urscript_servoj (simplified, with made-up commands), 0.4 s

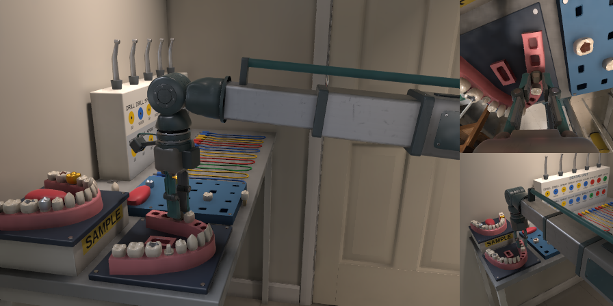R joints -1 95 136 137 0 -96 17, 777 18 914, -1 0 -100, -27 -96 0, 20. Torso joints 584. Base. Camera 538 674 1241, 19 -94 -30, -98 -20 -1
servoj([-0.0254, 1.6631, 0.136, 0.137, -0.0012, -1.6737, 0.2943])
rq_move(202)
set_torso([0.584])
set_base([0.000, 0.000, 0.0000])

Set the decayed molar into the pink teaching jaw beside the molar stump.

servoj([0.0304, 1.6922, 0.143, 0.143, 0.0019, -1.6960, 0.8300])
rq_move(151)
